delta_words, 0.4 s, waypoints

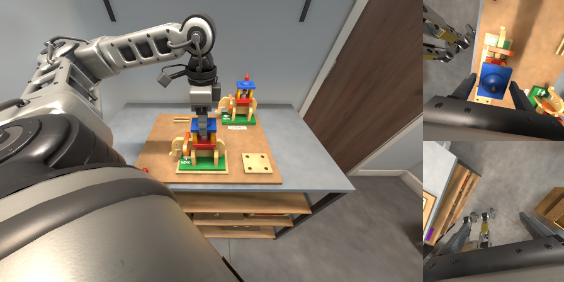R 433 159 -43, 0 100 0, 72 0 -69, 110. L -23 255 332, 0 100 0, 0 0 100, 72. Base. Head 44 45. Camera 1318, 0 71 71, 100 0 0

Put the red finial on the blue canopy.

R right 0 L left 1 up 20 tipaway 0 B500500500
